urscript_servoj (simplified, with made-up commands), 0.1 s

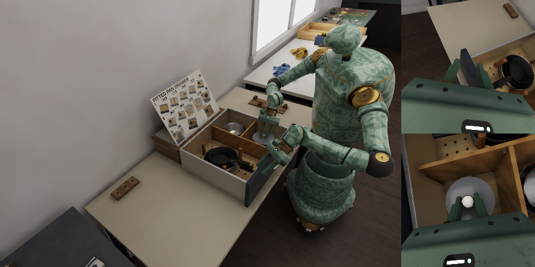R joints 59 21 -71 113 67 -92 -124, 458 33 843, 33 42 -85, 78 -63 0, 27. L joints 64 72 -61 123 58 -85 -85, 552 380 948, 71 21 -67, 26 -96 -2, 40. Torso joints 272. Base. Camera 774 1116 1768, 3 -78 -63, -100 2 -8
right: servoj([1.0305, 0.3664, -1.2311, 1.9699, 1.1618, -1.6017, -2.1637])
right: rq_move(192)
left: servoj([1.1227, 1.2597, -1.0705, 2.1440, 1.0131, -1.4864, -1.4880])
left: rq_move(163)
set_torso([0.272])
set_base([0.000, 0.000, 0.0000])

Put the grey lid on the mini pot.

right: servoj([1.0098, 0.3704, -1.2388, 1.9573, 1.1297, -1.5723, -2.1842])
right: rq_move(215)
left: servoj([1.1230, 1.2605, -1.0704, 2.1456, 1.0132, -1.4876, -1.4871])
set_base([0.000, 0.000, 0.0002])
